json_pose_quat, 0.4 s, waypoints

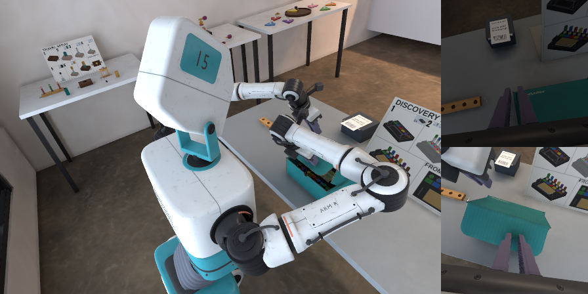R 461 -7 183, 56 8 -83, 13 -99 0, 16. L 614 126 166, 48 -1 -88, -8 -100 -3, 16. Base. Camera -114 -547 875, 32 72 -61, 86 -50 -14
{"right": {"position": [0.461, -0.007, 0.183], "rotation": [0.020, -0.954, -0.062, -0.294], "gripper": 0.016}, "left": {"position": [0.614, 0.126, 0.166], "rotation": [0.005, -0.968, 0.044, -0.247], "gripper": 0.016}, "base": [0.000, 0.000, 0.000]}

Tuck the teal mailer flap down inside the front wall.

{"right": {"position": [0.460, -0.007, 0.173]}, "left": {"position": [0.641, 0.048, 0.130], "rotation": [-0.010, -0.983, 0.109, -0.146]}}
